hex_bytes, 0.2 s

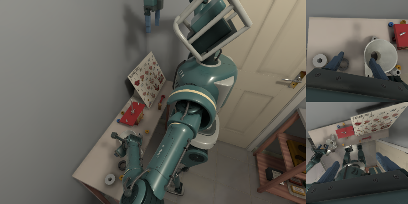R 0 221 776, 0 100 0, 37 0 93, 110. L -172 736 389, -41 86 32, 61 0 79, 78. Base. Camera 839, 0 69 72, 100 0 0

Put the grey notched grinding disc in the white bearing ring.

8008008008008008000006C66A08838667EE72B4BB800800800
